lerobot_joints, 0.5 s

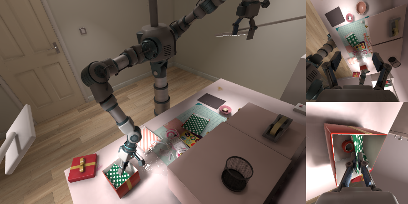R joints 27 100 -87 102 -133 51 -138, 130 -710 83, -18 -51 -84, -7 -85 53, 4. L joints 128 -11 -107 39 -48 104 96, 504 -86 592, 0 0 -100, 72 -69 0, 85. Torso joints 440. Base. Camera 529 -957 817, -44 67 -60, 87 49 -9
{"right_j1.pos": 27.3, "right_j2.pos": 100.3, "right_j3.pos": -87.1, "right_j4.pos": 102.2, "right_j5.pos": -132.5, "right_j6.pos": 51.3, "right_j7.pos": -137.9, "right_grip.pos": 4, "left_j1.pos": 128.4, "left_j2.pos": -11.4, "left_j3.pos": -107.3, "left_j4.pos": 38.7, "left_j5.pos": -47.7, "left_j6.pos": 104.3, "left_j7.pos": 96.1, "left_grip.pos": 88, "t1.pos": 439.6, "forward.pos": 0.0, "left.pos": 0.0, "turn_left.pos": 0.0}

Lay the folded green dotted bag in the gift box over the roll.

{"right_j1.pos": 29.2, "right_j2.pos": 101.5, "right_j3.pos": -92.1, "right_j4.pos": 99.2, "right_j5.pos": -130.2, "right_j6.pos": 37.9, "right_j7.pos": -133.6, "right_grip.pos": 7, "left_j1.pos": 128.5, "left_j2.pos": -11.7, "left_j3.pos": -107.3, "left_j4.pos": 37.9, "left_j5.pos": -47.6, "left_j6.pos": 104.8, "left_j7.pos": 95.9, "left_grip.pos": 88, "t1.pos": 437.1, "forward.pos": 0.0, "left.pos": 0.1, "turn_left.pos": 0.0}
